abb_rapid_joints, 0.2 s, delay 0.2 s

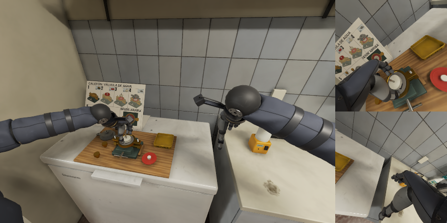R joints 91 17 -75 98 -123 97 -106, 560 5 222, 0 0 -100, 100 0 0, 96, tips 15 -12 123, 21 106 124, 4 106 125, -13 107 122, -28 104 102. L joints 109 83 -115 112 62 -58 51, 511 431 106, 0 0 -100, -97 -22 0, 52, tips 15 -12 125, 24 -79 125, 6 -79 125, -10 -40 66, -22 -39 60. Torso joints 671. Base. Camera 132 36 555, 78 35 -52, 40 -92 0
T_ROB_R: MoveAbsJ [91.5,16.9,-74.9,97.6,-123.3,97.0,-106.0], vmax, fine, tool0;
T_ROB_R: g_MoveTo 96.0;
T_ROB_R: Set_thumb [14.9,-12.0,123.1];
T_ROB_R: Set_index [21.1,105.6,124.2];
T_ROB_R: Set_middle [3.9,106.3,125.3];
T_ROB_R: Set_ring [-12.6,106.7,121.6];
T_ROB_R: Set_little [-28.2,104.4,102.2];
T_ROB_L: MoveAbsJ [109.5,83.5,-114.5,112.3,62.3,-58.3,50.6], vmax, fine, tool0;
T_ROB_L: g_MoveTo 52.3;
T_ROB_L: Set_thumb [15.0,-11.8,124.5];
T_ROB_L: Set_index [24.0,-78.9,125.4];
T_ROB_L: Set_middle [6.1,-79.2,125.2];
T_ROB_L: Set_ring [-10.2,-40.1,65.8];
T_ROB_L: Set_little [-21.7,-38.7,59.8];
Set_torso [670.6];
Set_base [0.0,0.0,0.0];

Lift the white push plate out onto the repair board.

T_ROB_L: MoveAbsJ [108.1,83.4,-115.0,112.2,61.0,-56.9,51.5], vmax, fine, tool0;
T_ROB_L: g_MoveTo 39.0;
T_ROB_L: Set_thumb [15.0,-18.1,124.5];
T_ROB_L: Set_index [24.0,-70.8,125.4];
T_ROB_L: Set_middle [6.1,-71.0,125.1];
T_ROB_L: Set_ring [-10.2,-40.1,65.7];
T_ROB_L: Set_little [-21.4,-38.7,59.8];
Set_base [-0.1,0.0,0.0];
